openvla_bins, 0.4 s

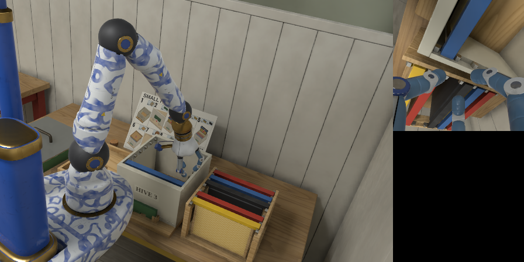R -32 137 1255, 8 80 60, 42 -57 70, 37, tips 0 -27 147, 23 13 147, -23 13 146. Base. Camera 1714, 14 -86 -49

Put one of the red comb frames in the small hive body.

190 154 111 119 123 137 67 128 128 128 128 128 128 128 128 128 128 128 128
